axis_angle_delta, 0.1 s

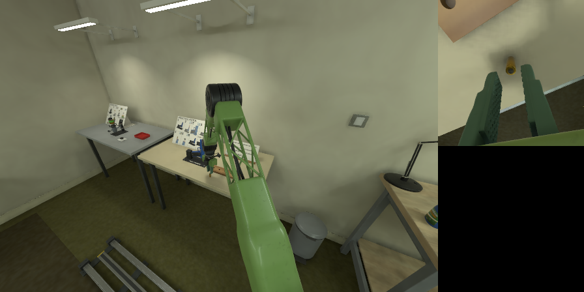R 889 29 43, 0 0 -100, -84 -54 0, 24. Base. Head -14 29. Camera 28 173 761, 85 -21 -49, -24 -97 0

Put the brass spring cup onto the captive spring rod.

position: 0.0 0.0 -1.4
base: 0.0 0.0 0.0
head: 0.1 0.0
